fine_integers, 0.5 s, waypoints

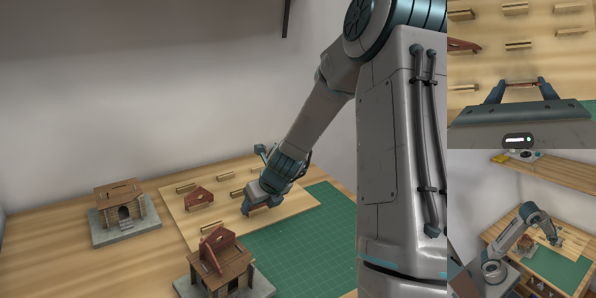R 559 -161 36, 42 1 -91, 3 -100 0, 69. Base. Camera 23 202 592, 77 -38 -51, -43 -90 1
55859,-16098,3574,-30628,-490,-6825,6935,0,0,0

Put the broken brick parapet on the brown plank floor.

56724,-13842,8727,-30355,-2014,-6768,5600,3,0,1
